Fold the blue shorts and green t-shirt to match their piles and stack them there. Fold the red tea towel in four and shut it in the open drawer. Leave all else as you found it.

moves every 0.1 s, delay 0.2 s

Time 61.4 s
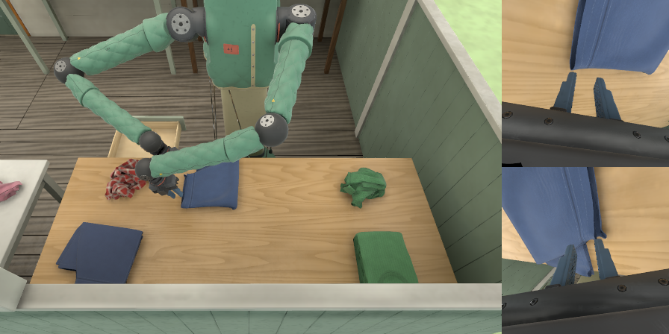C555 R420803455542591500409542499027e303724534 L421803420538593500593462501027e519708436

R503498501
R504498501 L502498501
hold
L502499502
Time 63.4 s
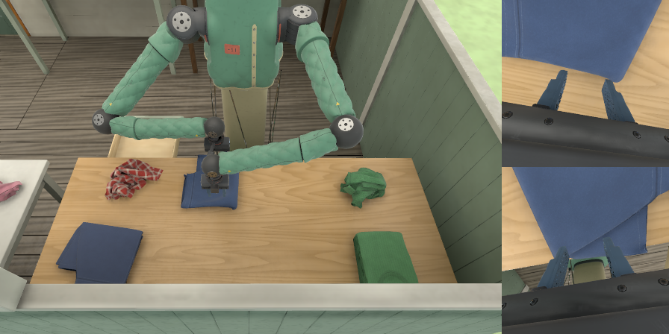C555 R467804473498600500400498499055e346765490 L467804422495600500600505501055e589711438

R531512511500500510500e545489451 L531512502500500508500
R523509508500500507500e533488464 L522509502500500506500
R511504505500500504500e518492481 L511504502
Re506496493
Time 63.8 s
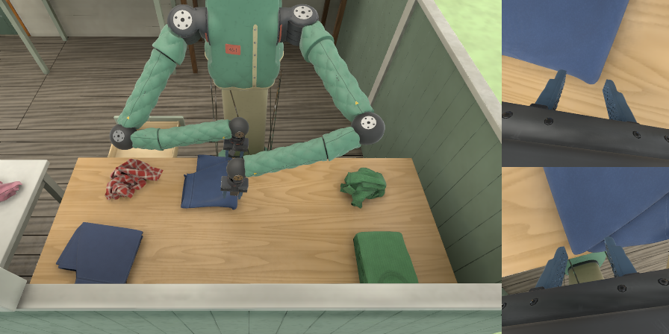C555 R480810477483599499401483499055e365763472 L480809423483599500599517501055e606714445

hold
hold
hold
R501499501
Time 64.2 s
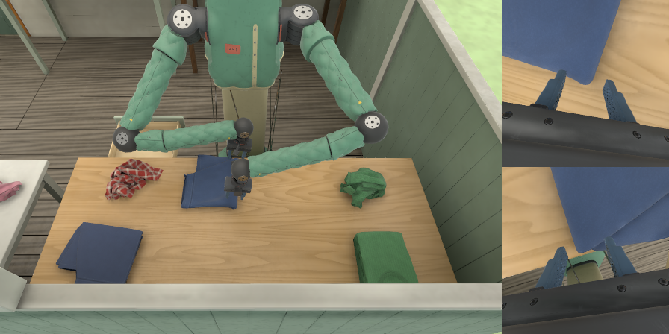C555 R481810478482598499402482499055e367763470 L481810423483599500599517501055e608715446

L500499501
R499500501 L499499501
hold
hold
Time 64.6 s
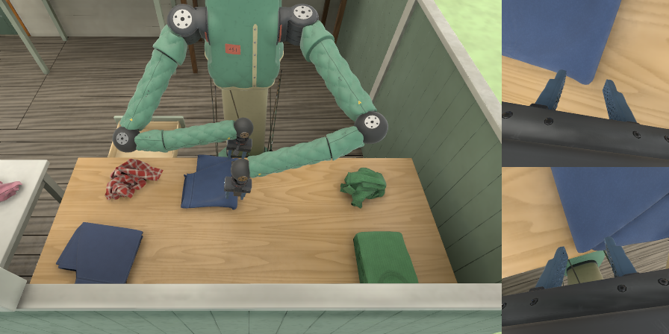C555 R481810477482598499402482499055e366763470 L481810423483599500599517501055e608715446

hold
L500498501
R500502500e498494496 L499502501
R499508498e497486491 L498508502
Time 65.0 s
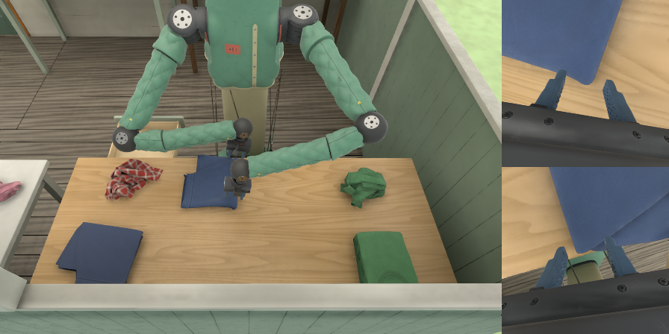C555 R481810478482598499402482499055e366763471 L481810423483599500599517501055e608715445

R498515496500500499496e495486493 L497515504500500500497
R497519495e494494500 L496519504
R497520497e496502504 L497520504
R499517500e498504504 L498517503
